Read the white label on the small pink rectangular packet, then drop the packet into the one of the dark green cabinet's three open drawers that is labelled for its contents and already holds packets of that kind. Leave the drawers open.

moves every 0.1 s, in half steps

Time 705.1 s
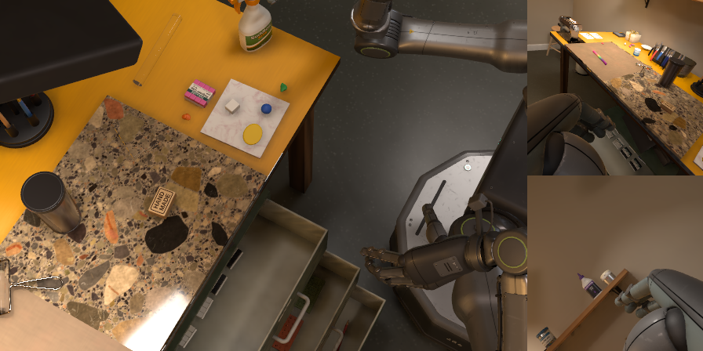C566 R483808495411497455457473586114t518487647i525624648m505625649r485625645l467623622e550901515 L544843372467570564581486557114t518513647i525376648m505376649r485375645l467377622e587844279

R504498500 L504498500
R504496500 L504496500
R504488500e500492498 L502488502e492492501
R502478502e500482498 L502480502e492480501
R504468502e500472498 L504468502e490470499
R504460502e500464498 L504458500e490460499
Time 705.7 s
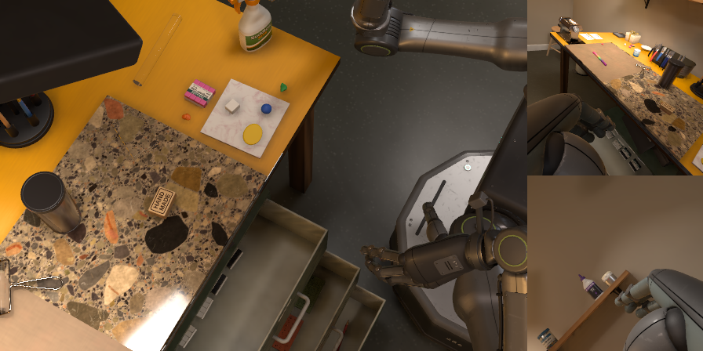C566 R483805495411497455457473586114t518487647i525624648m505625649r485625645l467623622e550898515 L544840372468570564581486557114t518513647i525376648m505376649r485375645l467377622e587842280

R504450500e500454498 L504448500e496452500
R502440500e500442500 L504440500e506446503
R502436500e500438502 L504436502e510444503
R504438500e500440502 L504438502e508444503
R504446500e500448500 L502446502e496448500
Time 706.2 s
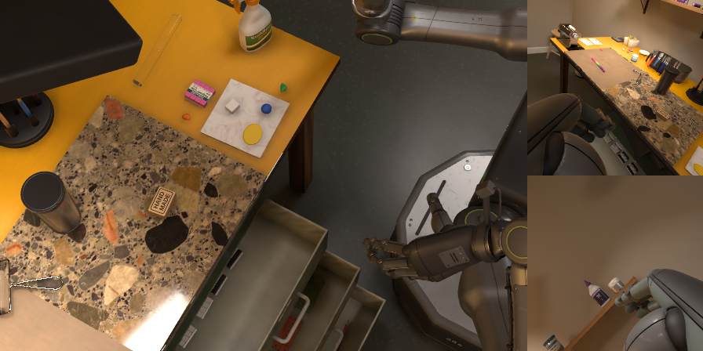C566 R483793495411497455457473586114t518487647i525624648m505625649r485625645l467623622e550886515 L544828372468570564581486557114t518513647i525376648m505376649r485375645l467377622e589830280

R504448500e500452498 L502450500e492450499
R502450500e500454498 L502452500e488452499
R504448500e500452498 L504448500e492450499
R504446500e500450498 L504446502e494448499
R504446500e500452498 L504446502e492448499
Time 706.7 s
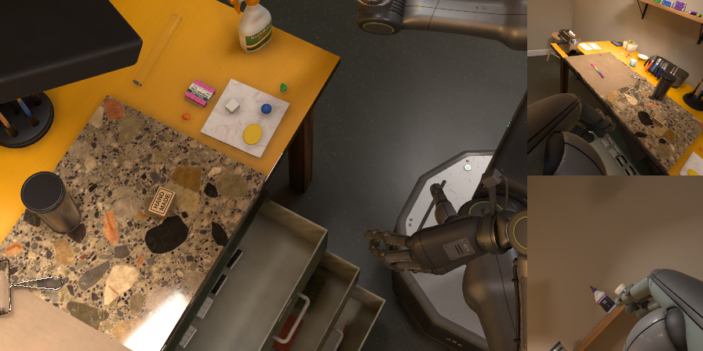C566 R483782494411497455457473586114t518487647i525624648m505625649r485625645l467623622e550875515 L544817372468570564581486557114t518513647i525376648m505376649r485375645l467377622e590819280

R504446500e500450498 L504446502e492448499
R504448500e500452498 L504448500e490450499
R504448502e500452498 L504448500e490450499
R504446502e500450498 L504446500e492448499
R504444502e500448500 L502444502e494446501
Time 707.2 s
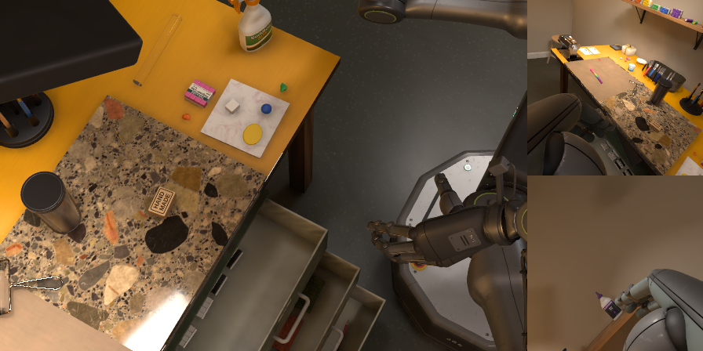C566 R483771495411497455457473586114t518487647i525624648m505625649r485625645l467623622e550864515 L544806372468570564581486557114t518513647i525376648m505376649r485375645l467377622e590808280

R504446500e500450498 L504446502e492448499
R504446500e500450498 L504446502e490448499
R502446500e500450498 L504446500e488448499
R502446500e500450498 L504446500e488448499
R504446500e500450498 L504448500e488448499
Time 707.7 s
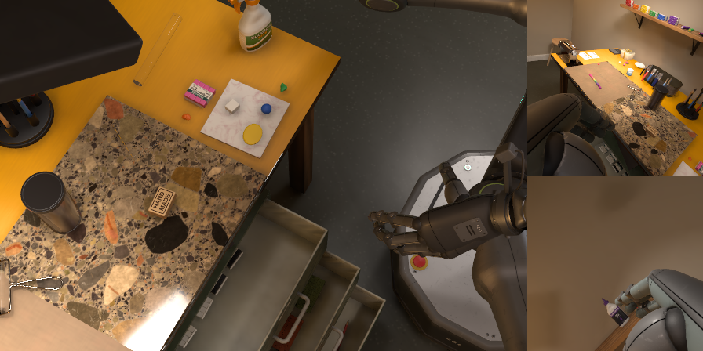C566 R483760494411497455457473586114t518487647i525624648m505625649r485625645l467623622e550852515 L544794372468570564581486557114t518513647i525376648m505376649r485375645l467377622e589796280

R504446500e500450498 L504446502e490448499
R504446500e500450498 L504446502e490448499
R504444500e500450498 L504444502e492446501
R504444502e500448498 L504444500e490446499
R504444502e500448498 L504444500e488446499
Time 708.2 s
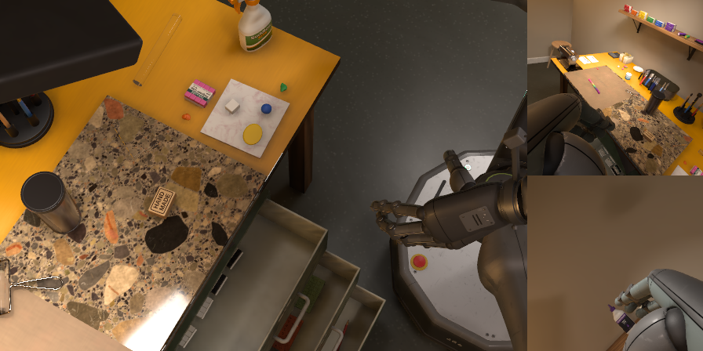C566 R483748494411497455457473586114t518487647i525624648m505625649r485625645l467623622e550841515 L544783372468570564581486557114t518513647i525376648m505376649r485375645l467377622e589785280

R504450502e500454496 L504450500e480450498
R504458500e501462494 L502458502e472454497
R504468500e501472494 L502468502e476466497
R504478500e500482496 L502478502e484478498
Le490490499
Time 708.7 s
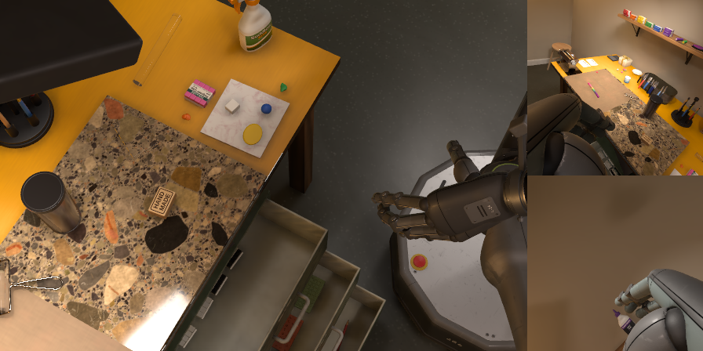C566 R483740494411497455457473586114t518487647i525624648m505625649r485625645l467623622e550833515 L544775372468570564581486557114t518513647i525376648m505376649r485375645l467377622e587776279

hold
hold
L491504507505496494500t500499500i500501500m500501500r500501500l500501500
L478512516509490487500t500496501i500504501m500504500r500505500l500503502
L461522524514486479500t500493501i500507501m500508500r500508500l500505503
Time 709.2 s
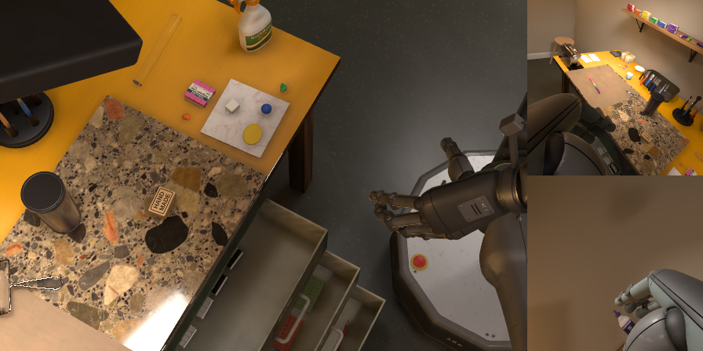C566 R483740494411497455457473586114t518487647i525624648m505625649r485625645l467623622e550832515 L541776373469569565578480559113t518510648i525379649m505378649r485378645l467379623e584775280

L453528529517484476500t500491500i500509500m500510500r500509500l500507504
L446534532519482474500t500490500i500510500m500510500r500510500l500507503
L442538534521478472500t500490500i500510500m500510500r500510500l500507503
L440540536521476470500t500495501i500502500m500502500r500506500l500505502
L438542535524476468500t500483501i500508501m500505500r500504500l500505502e351524538
